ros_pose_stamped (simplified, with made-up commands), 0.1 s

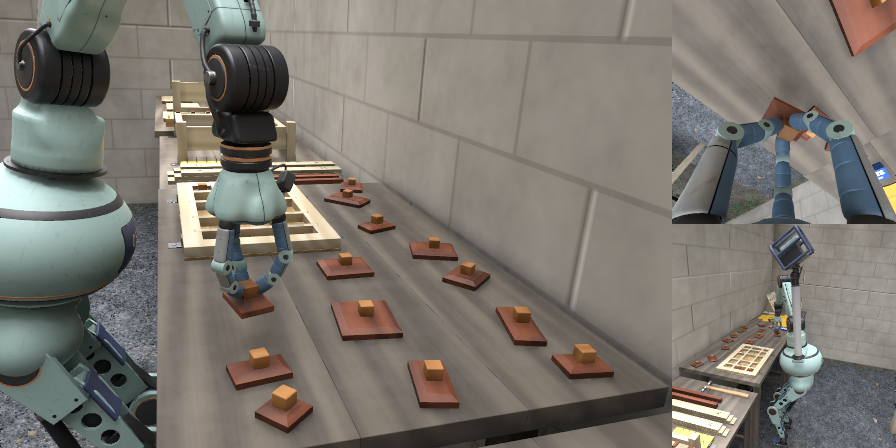R 220 -422 88, 0 -1 -100, 28 -96 1, 13, tips 0 -10 144, 15 7 145, -15 7 145. Base. Camera 129 -1072 388, 29 90 -32, 96 -29 4
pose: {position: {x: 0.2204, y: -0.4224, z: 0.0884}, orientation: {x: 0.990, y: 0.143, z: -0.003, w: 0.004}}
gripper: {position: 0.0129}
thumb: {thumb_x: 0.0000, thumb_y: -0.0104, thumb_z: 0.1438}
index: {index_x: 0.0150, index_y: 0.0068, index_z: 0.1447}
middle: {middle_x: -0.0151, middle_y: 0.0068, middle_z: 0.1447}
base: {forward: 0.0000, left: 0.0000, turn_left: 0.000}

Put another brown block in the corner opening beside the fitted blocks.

pose: {position: {x: 0.2210, y: -0.4193, z: 0.0884}, orientation: {x: 0.989, y: 0.147, z: -0.003, w: 0.004}}
gripper: {position: 0.0000}
thumb: {thumb_x: 0.0000, thumb_y: -0.0014, thumb_z: 0.1388}
index: {index_x: -0.0060, index_y: 0.0008, index_z: 0.1337}
middle: {middle_x: 0.0059, middle_y: 0.0008, middle_z: 0.1337}
base: {forward: -0.0002, left: -0.0002, turn_left: 0.000}
